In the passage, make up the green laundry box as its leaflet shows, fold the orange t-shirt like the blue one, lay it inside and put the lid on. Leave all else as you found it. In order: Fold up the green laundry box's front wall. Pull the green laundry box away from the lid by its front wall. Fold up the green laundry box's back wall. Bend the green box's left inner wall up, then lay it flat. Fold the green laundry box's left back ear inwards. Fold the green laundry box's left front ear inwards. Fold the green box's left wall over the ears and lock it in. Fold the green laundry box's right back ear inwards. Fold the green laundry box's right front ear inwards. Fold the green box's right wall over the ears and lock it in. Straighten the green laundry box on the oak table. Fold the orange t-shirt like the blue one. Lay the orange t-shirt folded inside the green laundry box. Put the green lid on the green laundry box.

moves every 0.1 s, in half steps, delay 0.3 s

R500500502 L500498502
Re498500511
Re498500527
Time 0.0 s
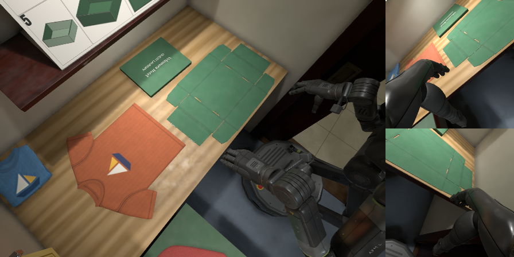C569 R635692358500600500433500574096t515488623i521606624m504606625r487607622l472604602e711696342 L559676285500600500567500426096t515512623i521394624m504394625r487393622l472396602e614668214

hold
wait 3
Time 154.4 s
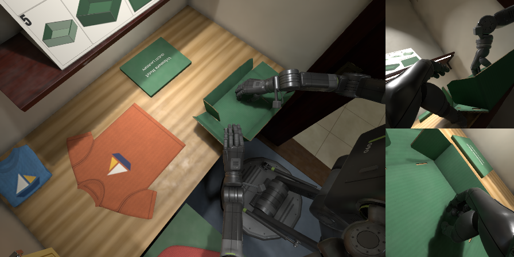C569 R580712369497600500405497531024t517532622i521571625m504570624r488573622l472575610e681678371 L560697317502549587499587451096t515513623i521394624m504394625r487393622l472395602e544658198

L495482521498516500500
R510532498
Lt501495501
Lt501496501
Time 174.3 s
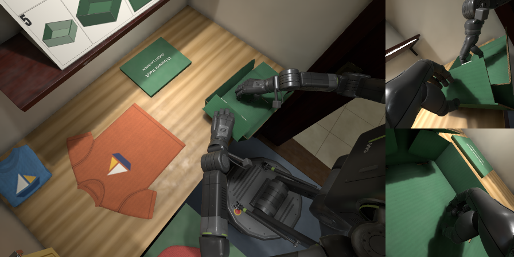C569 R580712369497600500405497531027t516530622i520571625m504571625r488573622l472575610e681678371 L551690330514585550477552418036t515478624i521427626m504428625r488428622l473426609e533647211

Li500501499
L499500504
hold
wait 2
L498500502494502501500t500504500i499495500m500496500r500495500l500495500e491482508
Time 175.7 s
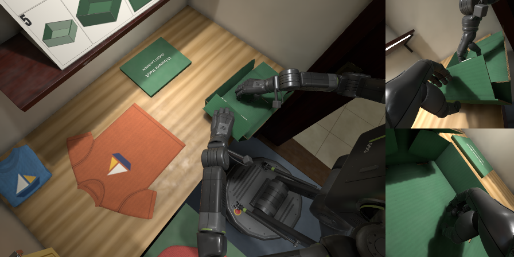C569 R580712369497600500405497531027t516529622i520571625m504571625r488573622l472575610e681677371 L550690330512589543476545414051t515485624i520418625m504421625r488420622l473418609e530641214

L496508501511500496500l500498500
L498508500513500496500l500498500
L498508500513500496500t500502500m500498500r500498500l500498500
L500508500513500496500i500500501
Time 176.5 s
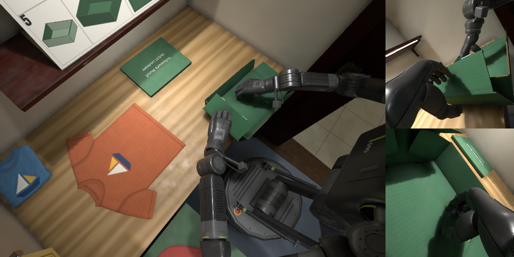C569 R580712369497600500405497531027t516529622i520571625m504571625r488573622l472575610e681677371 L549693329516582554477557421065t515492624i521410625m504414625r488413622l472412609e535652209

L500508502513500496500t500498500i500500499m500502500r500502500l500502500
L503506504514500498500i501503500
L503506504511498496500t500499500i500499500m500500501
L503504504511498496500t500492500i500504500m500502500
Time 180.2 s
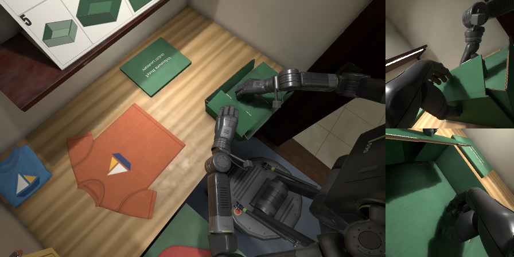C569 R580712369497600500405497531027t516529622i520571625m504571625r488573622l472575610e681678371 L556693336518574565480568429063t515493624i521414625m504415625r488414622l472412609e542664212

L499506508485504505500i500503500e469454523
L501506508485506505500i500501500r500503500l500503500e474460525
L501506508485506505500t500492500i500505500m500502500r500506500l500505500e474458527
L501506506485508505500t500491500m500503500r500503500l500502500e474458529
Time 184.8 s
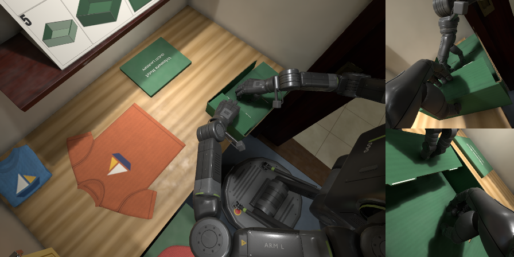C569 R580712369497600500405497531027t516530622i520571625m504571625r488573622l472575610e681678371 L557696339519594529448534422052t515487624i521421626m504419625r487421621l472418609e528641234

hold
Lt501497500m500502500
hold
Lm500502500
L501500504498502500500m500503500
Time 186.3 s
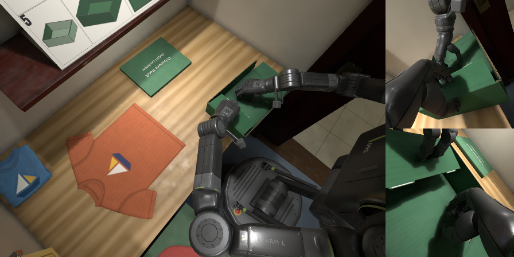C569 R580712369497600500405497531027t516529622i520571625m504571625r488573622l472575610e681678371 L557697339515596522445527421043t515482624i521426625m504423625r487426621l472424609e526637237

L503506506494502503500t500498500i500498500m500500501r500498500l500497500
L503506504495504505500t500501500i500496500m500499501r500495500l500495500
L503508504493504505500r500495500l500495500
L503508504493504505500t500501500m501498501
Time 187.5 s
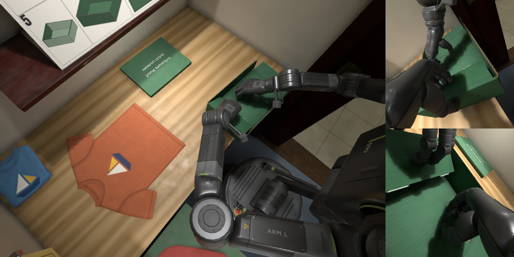C569 R580712369497600500405497531027t516529622i520571625m504571625r488573622l472575610e681678371 L557699339507599509438512423041t515481624i521427625m504423625r487428621l472426609e526632245

L502512500493504505500
L502512500493504505500
L502512500493504505500m500501500
L502510500493504505500t501493499i500502500m500503500l500502500
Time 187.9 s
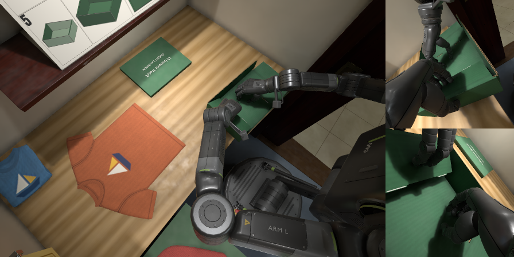C569 R580712369497600500405497531027t516529622i520571625m504571625r488573622l472575610e681678371 L557699339504600505436507423040t515480624i521427625m504424625r488428621l472426609e526631247

L502510500491504506500
Lm501503500l500502500
hold
hold
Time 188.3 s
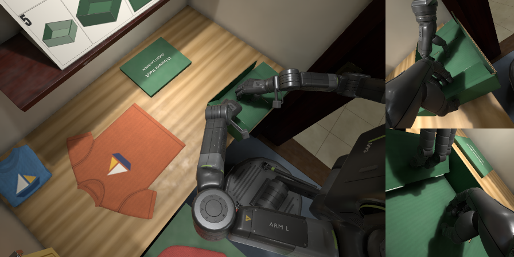C569 R580712369497600500405497531027t516529622i520571625m504571625r488573622l472575610e681678371 L557701339500600501434501425038t515479624i521428625m503424625r488428621l472427609e526630249

hold
L502508500500502498500
L502510500504504497500
L500510498503506495500
L500508498503506495500t501492499i500502500m500503500l500501500
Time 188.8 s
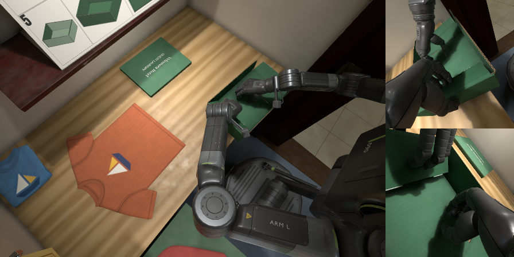C569 R580712369497600500405497531027t516529622i520571625m504571625r488573622l472575610e681678371 L557701339499600499434499425037t515478624i521428625m504425625r488428621l472429609e527629251

L500510498t501491499i500503500r500501500
L500510498500502498500m500504500
L500508500500502498500t500491498i500505499m500504499l500501500
L500508500500504500500t500490498i500506499m500505499r500501500l500502500
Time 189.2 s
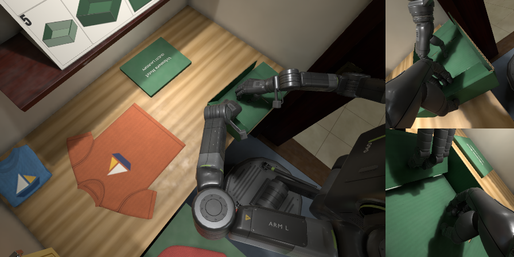C569 R580712369497600500405497531027t516529622i520571625m504571625r488573622l472575610e681678371 L557701338501600502431502427036t515478624i521428625m504425625r488428621l472429609e527631250

L500508498t501489498
L500508498498502500500t501488498i500506499r500501500
L500508498t501487497i500507499m500504499r500501500
L500510500t501487497i500508499m500505499r500501500l500501500
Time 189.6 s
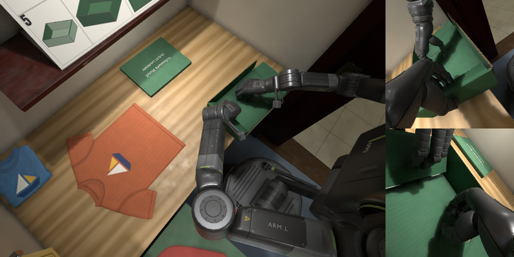C569 R580712369497600500405497531027t516529622i520571625m504571625r488573622l472575610e681678371 L557702338502600502430503428032t515476624i521430625m504428625r488429621l472430609e527632249

L502510500500502500500t501486497i500509498m500505499r500502500
L502508500t501485497i500509498m500505499l500502500
L502508500t501484496i500509498m500504499r500502500
Lt502483496i500510498m500504499r500502500l500502500
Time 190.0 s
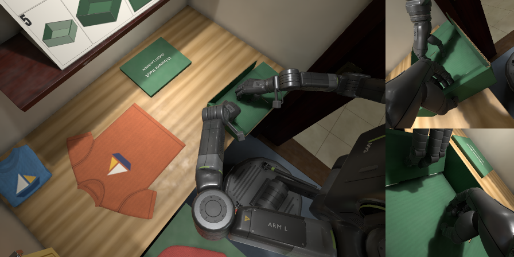C569 R580712369497600500405497531027t516529622i520571625m504571625r488573622l472575610e681678371 L556703338501600502430502429027t515472623i521431625m504430625r488431621l472431609e527633249

L502508502t502482495i500510497m500505499l500502500
L502508502t502482494i500510497m500505499r500502500l500502500
L502508502t502481494i500510497r500502500
L502508502t502481494i499511497m500504499r500502499l500502500
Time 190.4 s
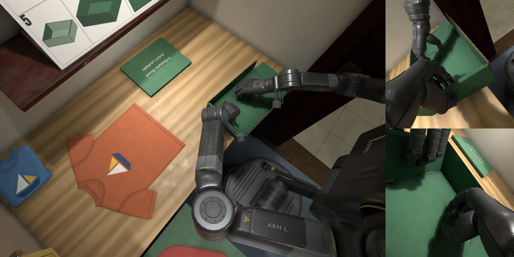C569 R580712369497600500405497531027t516529622i520571625m504571625r488573622l472575610e681678371 L556703337501600502429502429020t515469623i521435625m504434624r488433621l472433609e527633249

L502508502t502480493m500505498r500502499
L502510502t503479492i499512496r500502500
Li500513496
hold
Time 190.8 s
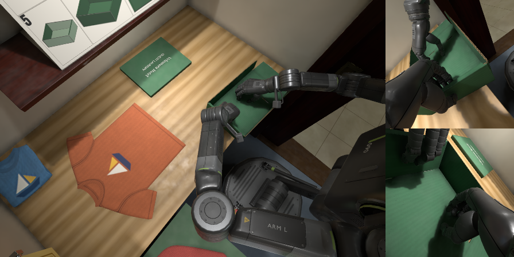C569 R580712369497600500405497531027t516529622i520571625m504571625r488573622l472575610e681678371 L555704337501600502429502429016t515467623i521436625m504436624r488436621l472436609e527633248

Lr500503499
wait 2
L502508502500500498500t503474489i499516494m501507497
L500506500503500495500t504473489r500503499
L500502500505500493500t504472488
L500500500507500491500t504471487i499517493
L500498500509500490500t504471487i499518493m500508497r501504499
L500498500509500490500t504470487i500519493e501512484
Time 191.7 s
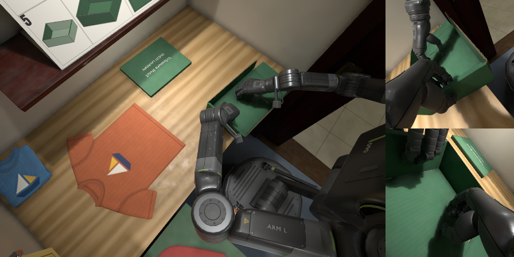C569 R580712369497600500405497531027t516529622i520571625m504571625r488573622l472575610e681678371 L555704337503600503429504429015t515466623i521437625m504436624r487436621l472437609e527634248

L500498502510500490500
R510530498 L500498502510500490500t505470486i499520492m500509497r500505498
L502500502509500492500t505469485r500506498
Lt505468484i498521491m500509496
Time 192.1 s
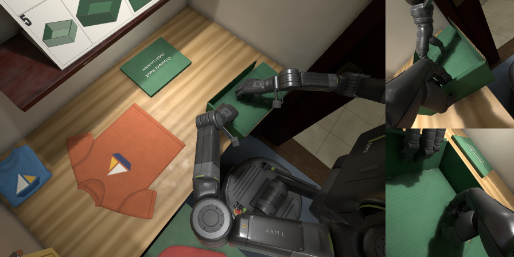C569 R580712369497600500405497531027t516529622i520571625m504571625r488573622l472575610e681678371 L555703336508599508430511430014t515465622i521437625m504436624r488436621l472437609e527636245

hold
Lt506467483i501522490m501510495
hold
hold
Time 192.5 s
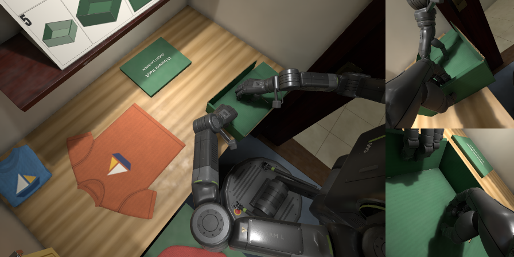C569 R580712369497600500405497531027t516529622i520571625m504571625r488573622l472575610e681677371 L555703336512599512430517431013t514465622i519437625m503436625r487436621l472437609e527639242

hold
Lt504468484i497521491m500509496r501506498
L505500503498500500500t502483494i498510497m500504499r500503499
L505500505494500503500t500500499i501500500m500499500r499500500
L507500507493500505500t500501500i501499500r500499500l500499500
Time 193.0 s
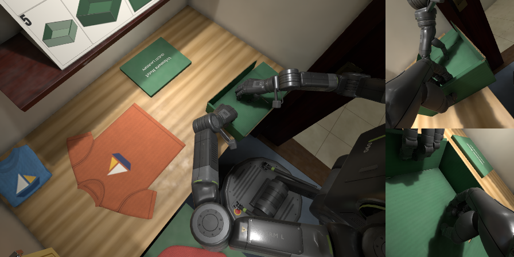C569 R580712369497600500405497531027t516529622i520571625m504571625r488573622l472575610e681677371 L555703336512599512430517431013t515465622i523437625m504436624r488437621l472437609e527639242

L508500509493500507500t500501500i501498500m500498500r500498500l500498500
L505500507493500507500
L503502508493500507500m500499500r500498500l500498500
L503504506493500507500t501499499i500498500m500497500r500497500l500497500
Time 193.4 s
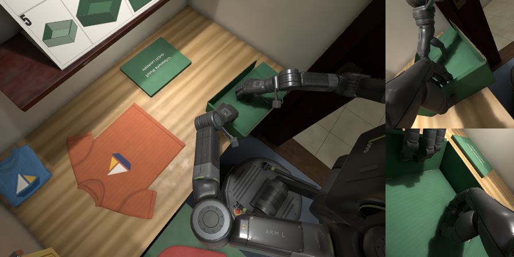C569 R580712369497600500405497531027t516529622i520571625m504571625r488573622l472575610e681677371 L555703337509599509430512430019t515469623i523435625m504435624r487436621l472436609e527637244

L503506506493500507500i500497500l500497500
L503508506495500505500m500497500
L503510506495500505500t501497499
L503510506495500505500t500496499
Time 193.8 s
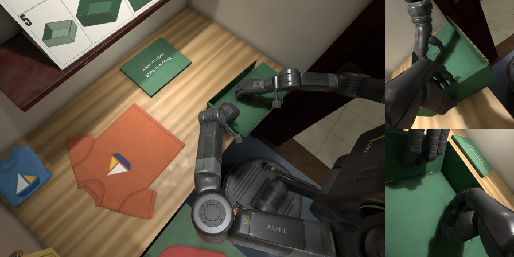C569 R580712369497600500405497531027t516529622i520571625m504571625r488573622l472575610e681677371 L556703337504600504429505430024t515472623i524433625m504432625r487433621l472433609e527634247

L503510504495500505500t500498500i497502499r500503500l500501500e501488516
L503510504495500505500t501491499i497506499m500503500
L503510506495500505500t501484496i498508498m500504499r500501500
L503510506495500505500t501493499i500503500m500501500
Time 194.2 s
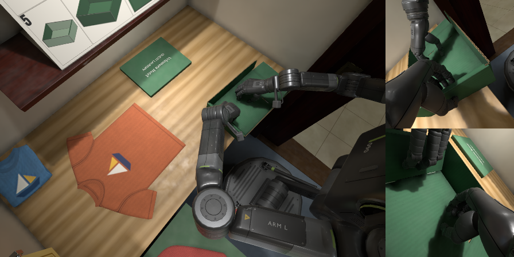C569 R580712369497600500405497531027t516529622i520571625m504571625r488573622l472575610e681677371 L556705338500600500429500429028t515473623i523431625m504430625r487432621l472432609e527633250

L505512505495500505500t500501499i501497500m500498500r500498500
L505516507495500505500t500501500i501497501r500499500l500499500
L503514508495500505500i501498500m500499500
L503512506495500505500i501500500
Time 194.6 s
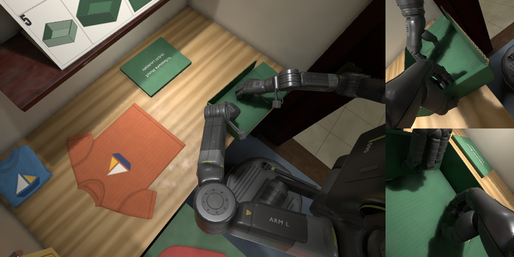C569 R580712369497600500405497531027t516529622i520571625m504571625r488573622l472575610e681678371 L556706337497600497429495429024t515472623i521434624m504432624r487433621l472433609e528631253

L503510504495500505500
L503510504497500505500t500496499
Lt500495499
Lt500494499
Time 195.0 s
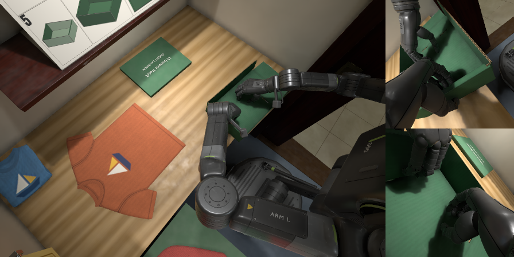C569 R580712369497600500405497531027t516529622i520571625m504571625r488573622l472575610e681678371 L557708338493600493430490430031t515477624i523431625m504430624r487432621l472432609e528631256

Lt500496500i498500501m500499501
Lt501491499i498502500m500501500
L500502502t502483496i498507498m500503499r500501500
L498502500t503469489i499515495m500508497r500503499
Lt505457481i499521493m501511497r501505499
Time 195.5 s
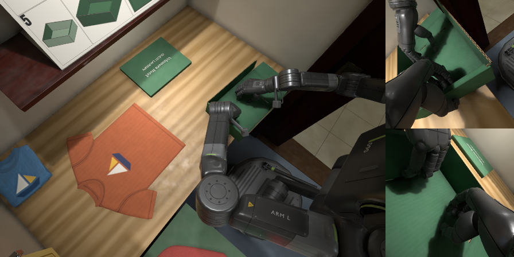C569 R580712369497600500405497531027t516529622i520571625m504571625r488573622l472575610e681678371 L557709338492599492430488430032t515477624i522430625m504430625r487432621l472432609e529630257

L500500502500502500500r501505499
Lt505460481i500520493m501510497l500502500
L502498502500500498500i500521492m500511496r500504499l500503500
L502498502502500498500t504462481i499520493r500504499
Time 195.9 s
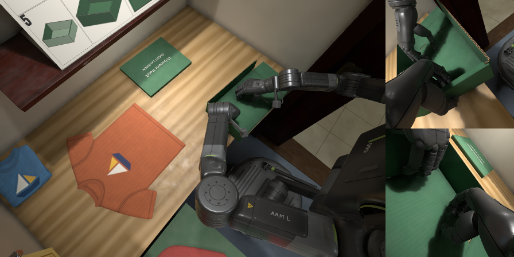C569 R580712369497600500405497531027t516529622i520571625m504571625r488573622l472575610e681678371 L556709338492599492430488430022t515471623i521435624m504434624r488435621l472432609e529630256

L502496502503500495500i498518493m500507497r500504499
Lt504464481i499519493m500509498l500503500
L505494507505500495500t504467483r500502500l500505500
L505494505505500495500t504467482i499518493m500508498l500505500
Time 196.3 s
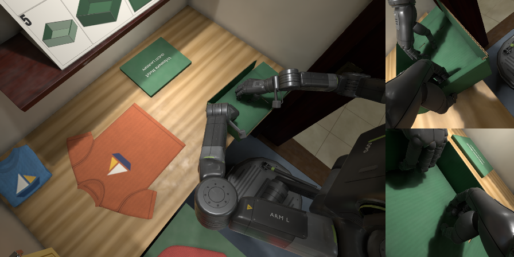C569 R580712369498600500405498531027t516528622i520570625m504570625r488573622l472575610e681678371 L555709336492599492430488430005t516462621i521443622m504441622r488439620l472434609e528631255

L503496504505500495500t504466481r500502500
L503496504505502495500i499519491m501508496
L501496506505500495500r500502500
R510530496 L499496506i503520491r500502500
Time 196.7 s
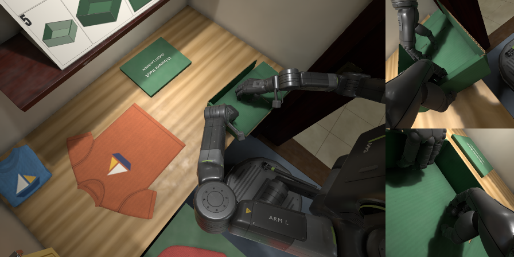C569 R580712369498600500405498531027t515528622i520570625m504570625r488573622l472575610e681677371 L555709336495600494429492430004t515461621i519443623m504442623r488441620l472439609e528632253

hold
L501496506502500500500t505467482m500509496r500503499
Lt504468482i500518491r500504499
hold
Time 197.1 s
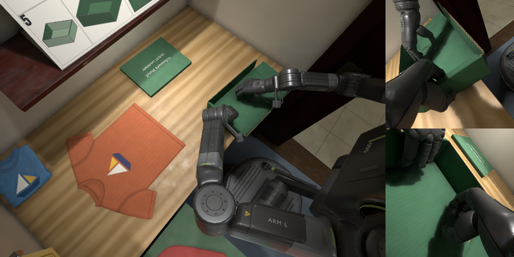C569 R580712369498600500405498531027t515528622i520570625m504571625r488573622l472575610e681677371 L555709336497600497429496430003t515461621i519443624m505442623r488441620l472440609e528633252

Lt503469484i499517492
L503496504t502470485i498515493m501508496
hold
Lt502472486i498514494
Lt501473486i498513494m500507496
Lt501477489i498511495
L503498504498500500500t500479491i499510496m499506497r500503499
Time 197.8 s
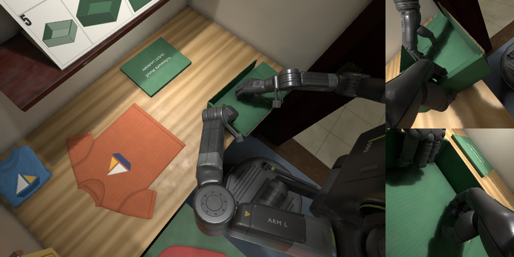C569 R580712369498600500405498531027t515528622i520570625m504571625r488573622l472575610e681677371 L555709336497600497429496430004t515461622i521443624m505442623r488442621l472440609e528633251

L503500504t500481492
L503502506498500502500t500483493i500509496m500505497
L501502504498500502500i499508497
L501504504498500502500t500484494
L501504504496500503500i500507498m500504498
L501506504
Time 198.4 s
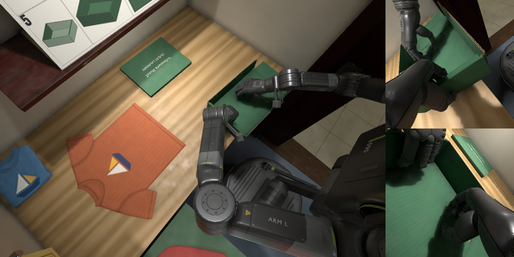C569 R580712369498600500405498531027t515528622i520570625m504571625r488573622l472575610e681677371 L555709336496600496429494430004t515462622i521443624m504443623r487443621l472440609e528633252

L501506504496500503500t499484494
L501508504i499506498r500502499
L503510504498500502500t499485494
L501510504498500502500
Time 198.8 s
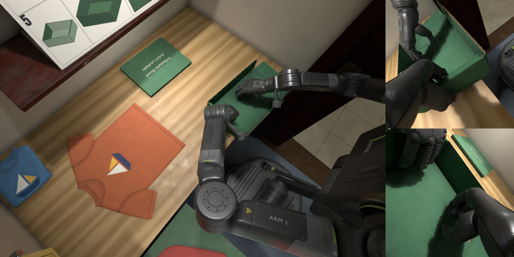C569 R580712369498600500405498531027t516529622i520570625m504571625r488573622l472575610e681677371 L555709336494600494429492430005t515462622i522443624m504443622r487443620l472440609e528632253

L501510504496500503500r501501500
L501512504496500503500
L501512504496500503500i500505498
L501514504496500503500
